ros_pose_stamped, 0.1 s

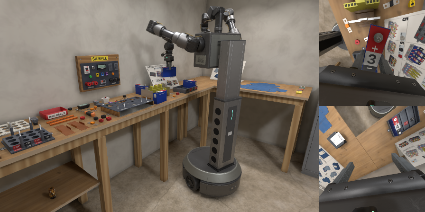R 536 -306 1332, 0 0 -100, 0 100 0, 110. L 456 213 1101, -1 0 -100, 100 -5 -1, 40. Base. Camera -1148 1289 1321, 82 -49 -30, -52 -86 0
right_pose: {position: {x: 0.5362, y: -0.3061, z: 1.3321}, orientation: {x: 0.000, y: -1.000, z: 0.001, w: 0.001}}
right_gripper: {position: 0.1100}
left_pose: {position: {x: 0.4557, y: 0.2133, z: 1.1013}, orientation: {x: -0.726, y: -0.687, z: 0.002, w: 0.004}}
left_gripper: {position: 0.0398}
base: {forward: 0.0000, left: 0.0000, turn_left: 0.000}

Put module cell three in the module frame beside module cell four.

right_pose: {position: {x: 0.5346, y: -0.3065, z: 1.3328}, orientation: {x: 0.000, y: -1.000, z: 0.000, w: 0.000}}
left_pose: {position: {x: 0.4557, y: 0.1414, z: 1.1061}, orientation: {x: -0.835, y: -0.551, z: -0.001, w: 0.001}}
left_gripper: {position: 0.0000}
